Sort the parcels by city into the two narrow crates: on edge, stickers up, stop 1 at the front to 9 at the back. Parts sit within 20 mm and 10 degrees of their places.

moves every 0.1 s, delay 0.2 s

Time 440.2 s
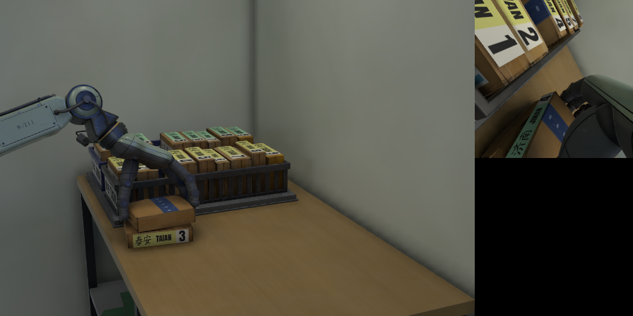C516 R456619563517593467590500544115t520487646i527632644m505629647r483629644e351575516

R504472500502503501500t498508502r501495501
R507464499506506503500
R514469497513512505500
R520479496518517506500
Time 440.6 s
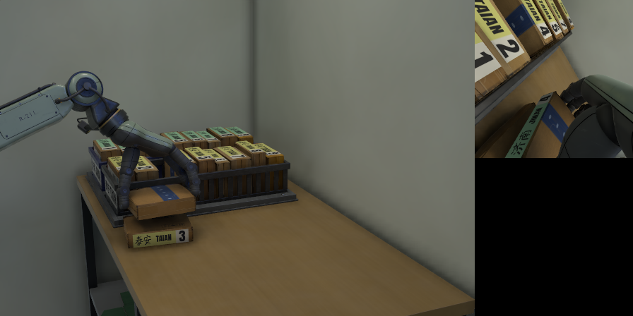C516 R457608563513594470592500540115t520486646i527632644m505629648r484628644e354575518

R523489495521520505500
R523496494522521504500
R522500494523521502500
R522500494524521499500
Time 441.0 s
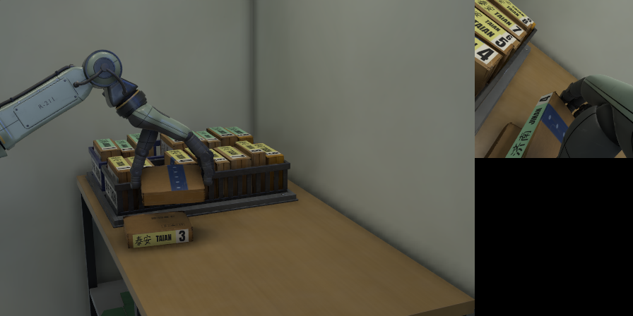C516 R468602562499600503600501508115t520485646i527632644m505629648r484628644e363574522

R521501494523521497500
R520501494523521496500
R519502495523521494500
R519502495522521491500
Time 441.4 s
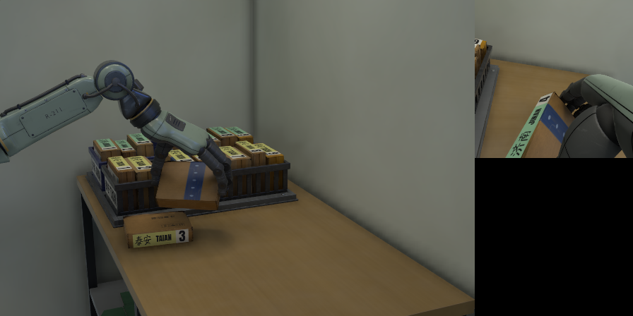C516 R476603561506594534598501480115t519485646i527631645m505629648r484628644e363574521

R518502496521521489500
R517502497520521489500
R515502498517519489500
R512503499514516489500
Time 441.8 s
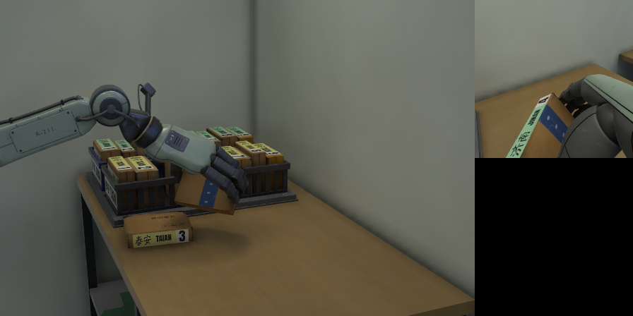C516 R487603561536573558584501446115t519485646i527631645m505629648r484628644e357575519

R511503500512514489500
R509503500509512490500
R507503500507510492500
R507503501507509493500
